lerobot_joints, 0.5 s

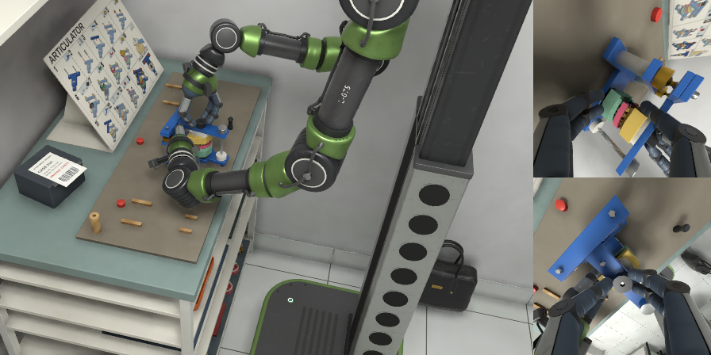R joints -14 -6 107 22 -67 145, 457 -87 994, -1 -1 -100, -68 -73 1, 22, tips 0 -21 145, 12 17 146, -12 20 147. L joints -8 3 59 108 -65 73, 474 -42 929, 13 -81 -57, 43 -48 77, 50, tips 0 34 145, 12 -33 146, -12 -33 146. Torso joints 831. Base. Camera 102 1089 1947, 10 -72 -68, -97 -21 8
{"right_j1.pos": -14.5, "right_j2.pos": -6.4, "right_j3.pos": 106.6, "right_j4.pos": 21.6, "right_j5.pos": -67.2, "right_j6.pos": 144.7, "right_grip.pos": 18, "right_thumb_x.pos": 0.0, "right_thumb_y.pos": -21.2, "right_thumb_z.pos": 144.7, "right_index_x.pos": 11.5, "right_index_y.pos": 16.5, "right_index_z.pos": 145.8, "right_middle_x.pos": -11.5, "right_middle_y.pos": 20.2, "right_middle_z.pos": 146.7, "left_j1.pos": -8.3, "left_j2.pos": 2.6, "left_j3.pos": 59.0, "left_j4.pos": 108.4, "left_j5.pos": -65.4, "left_j6.pos": 73.1, "left_grip.pos": 39, "left_thumb_x.pos": 0.0, "left_thumb_y.pos": 34.0, "left_thumb_z.pos": 145.4, "left_index_x.pos": 11.5, "left_index_y.pos": -32.7, "left_index_z.pos": 146.5, "left_middle_x.pos": -11.5, "left_middle_y.pos": -32.5, "left_middle_z.pos": 146.1, "t1.pos": 830.6, "forward.pos": 0.0, "left.pos": 0.0, "turn_left.pos": 0.0}

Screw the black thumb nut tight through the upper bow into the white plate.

{"right_j1.pos": -10.2, "right_j2.pos": 4.4, "right_j3.pos": 94.8, "right_j4.pos": 40.1, "right_j5.pos": -107.2, "right_j6.pos": 83.4, "right_grip.pos": 19, "right_thumb_x.pos": 0.0, "right_thumb_y.pos": -22.0, "right_thumb_z.pos": 145.2, "right_index_x.pos": 11.5, "right_index_y.pos": 18.6, "right_index_z.pos": 146.3, "right_middle_x.pos": -11.5, "right_middle_y.pos": 19.4, "right_middle_z.pos": 146.3, "left_j1.pos": -8.3, "left_j2.pos": 2.5, "left_j3.pos": 59.1, "left_j4.pos": 108.3, "left_j5.pos": -65.4, "left_j6.pos": 73.1, "left_grip.pos": 39, "left_thumb_x.pos": 0.0, "left_thumb_y.pos": 34.5, "left_thumb_z.pos": 145.2, "left_index_x.pos": 11.5, "left_index_y.pos": -32.6, "left_index_z.pos": 146.7, "left_middle_x.pos": -11.5, "left_middle_y.pos": -31.9, "left_middle_z.pos": 146.0, "t1.pos": 830.6, "forward.pos": 0.0, "left.pos": 0.0, "turn_left.pos": 0.0}
